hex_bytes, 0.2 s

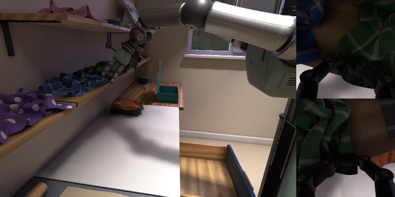R -140 171 1013, -54 81 23, 40 1 92, 9, tips 0 -16 145, 23 103 129, 0 11 147, -23 103 129. L -184 170 832, -59 81 -4, -7 0 100, 6, tips 0 15 145, 23 -103 129, 0 -9 147, -23 -101 131. Base. Camera 1268, 1 32 95, 100 -2 0

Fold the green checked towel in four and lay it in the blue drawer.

7FC7E9804800800800FF580081F8018008008008007DD8018008008008008197FE800800800FFF8007E180280080080080082B802800800800800800800
